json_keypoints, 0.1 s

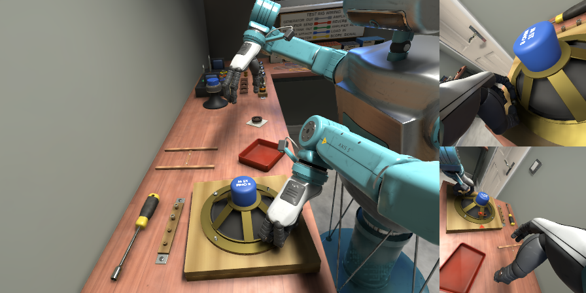R 459 -136 1063, 0 0 -100, 83 56 0, 81, tips 15 -1 124, 21 94 126, 4 95 126. L 456 218 876, 0 0 -100, -76 -65 0, 3, tips 12 -34 106, 25 -60 108, 7 -44 74. Base. Camera 575 529 1310, -3 -85 -53, -99 10 -10
{"right": {"points": [458.7, -136.0, 1182.7, 417.0, -164.4, 1062.7, 500.5, -108.0, 1062.6], "thumb": [14.6, -1.3, 124.2], "index": [21.0, 94.2, 125.5], "middle": [4.3, 94.8, 125.5]}, "left": {"points": [455.6, 218.3, 995.5, 447.0, 210.6, 875.5, 464.4, 225.4, 875.5], "thumb": [11.5, -34.1, 105.9], "index": [24.7, -59.7, 107.8], "middle": [6.7, -44.2, 73.6]}, "base": [0.0, 0.0, 0.000]}

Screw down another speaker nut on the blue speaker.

{"right": {"points": [458.6, -135.8, 1182.8, 416.8, -164.2, 1062.8, 500.4, -107.8, 1062.8], "thumb": [14.7, -1.6, 124.3], "index": [21.0, 94.6, 125.6], "middle": [4.4, 95.6, 125.5]}, "left": {"points": [455.8, 218.4, 995.6, 446.3, 210.1, 875.6, 465.2, 226.2, 875.6], "thumb": [19.5, -33.1, 105.9], "index": [17.7, -60.7, 107.8], "middle": [6.7, -44.2, 73.3]}}
